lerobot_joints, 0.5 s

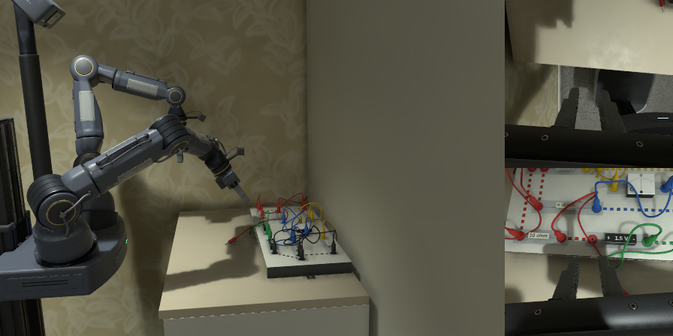R joints -29 75 36 62 -85 62 77, 564 223 934, 55 8 -83, 14 -99 -1, 25. L joints 7 -3 0 109 -21 73 -1, 343 322 1067, 0 0 -100, 0 -100 0, 25. Torso joints 514. Base. Camera 462 -1405 1371, 8 98 -20, 100 -9 -3
{"right_j1.pos": -29.3, "right_j2.pos": 74.6, "right_j3.pos": 35.9, "right_j4.pos": 62.3, "right_j5.pos": -85.5, "right_j6.pos": 62.0, "right_j7.pos": 77.2, "right_grip.pos": 23, "left_j1.pos": 7.3, "left_j2.pos": -3.0, "left_j3.pos": 0.3, "left_j4.pos": 108.7, "left_j5.pos": -20.7, "left_j6.pos": 72.5, "left_j7.pos": -0.9, "left_grip.pos": 22, "t1.pos": 514.5, "forward.pos": 0.0, "left.pos": 0.0, "turn_left.pos": 0.0}

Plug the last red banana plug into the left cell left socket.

{"right_j1.pos": -17.8, "right_j2.pos": 57.2, "right_j3.pos": 40.8, "right_j4.pos": 86.7, "right_j5.pos": -78.4, "right_j6.pos": 64.4, "right_j7.pos": 80.4, "right_grip.pos": 23, "left_j1.pos": 4.0, "left_j2.pos": 15.6, "left_j3.pos": 2.6, "left_j4.pos": 98.2, "left_j5.pos": -18.7, "left_j6.pos": 78.7, "left_j7.pos": 16.7, "left_grip.pos": 22, "t1.pos": 513.3, "forward.pos": 0.0, "left.pos": 0.0, "turn_left.pos": 0.0}
